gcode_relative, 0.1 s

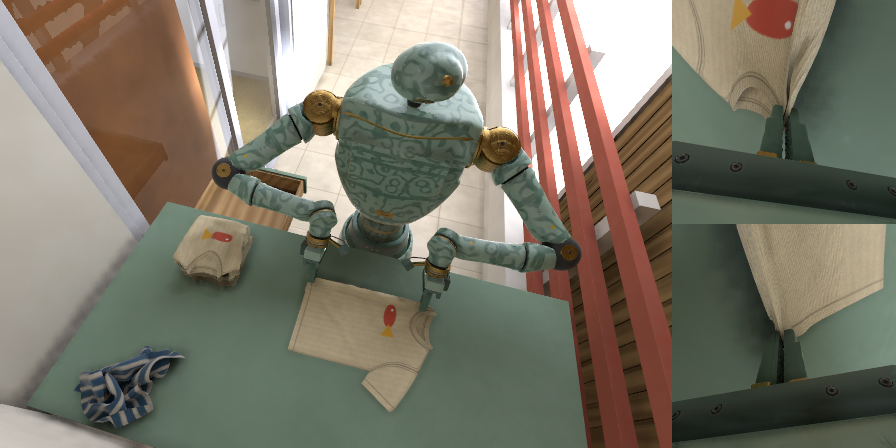R 419 -169 832, 49 1 -87, 87 -1 49, 3. L 419 170 837, 48 0 -88, -88 1 -48, 5. Base. Camera 886 -24 1811, -57 -10 -82, -25 97 5

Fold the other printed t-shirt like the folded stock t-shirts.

T1 G91 G1 X-4.9 Y-0.3 Z-1.6 A0.0 B0.0 C0.0 S0.9
T2 G91 G1 X-4.6 Y-0.1 Z-3.2 A0.0 B-0.4 C0.0 S3.7
